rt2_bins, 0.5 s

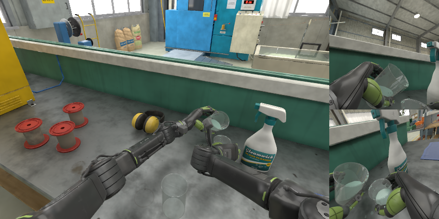R 679 80 61, 73 32 -61, 41 -91 0, 60, tips 15 10 124, 21 85 126, 4 85 126, -12 82 122, -28 82 109. L 750 132 117, 46 -80 -39, -75 -12 -65, 67, tips 16 -5 125, 20 -87 126, 4 -87 125, -12 -86 122, -27 -83 109. Camera 105 43 561, 76 38 -52, 45 -89 0

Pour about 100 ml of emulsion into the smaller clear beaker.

0 128 128 128 128 128 128 134 128 128 128 128 128 128 128 128 128 128 128 128 128 128 128 118 153 136 88 177 137 117 128 128 128 128 128 128 128 128 128 128 128 128 128 128 128
